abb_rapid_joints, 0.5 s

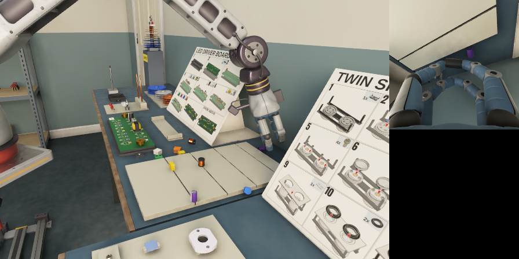R joints 62 49 79 -7 31 -75, 637 -674 49, 11 -34 -94, 95 31 0, 26, tips 18 -21 146, 18 21 146, -18 6 142, -18 -6 141. Torso joints 361. Base. Camera -45 -692 339, 87 32 -37, 35 -94 0
MoveAbsJ [62.2,49.3,79.3,-7.0,31.3,-74.9], vmax, fine, tool0;
g_MoveTo 26.0;
Set_thumb [18.1,-21.4,146.1];
Set_index [18.4,20.6,145.8];
Set_middle [-18.4,6.4,141.5];
Set_ring [-18.4,-6.1,140.9];
Set_torso [360.6];
Set_base [0.0,0.0,0.0];

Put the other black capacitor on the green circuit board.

MoveAbsJ [61.3,40.5,97.8,-13.3,22.3,-64.3], vmax, fine, tool0;
g_MoveTo 11.3;
Set_thumb [18.1,-7.6,141.4];
Set_index [18.4,2.6,139.8];
Set_middle [-18.4,3.4,140.5];
Set_ring [-18.4,-3.1,139.9];
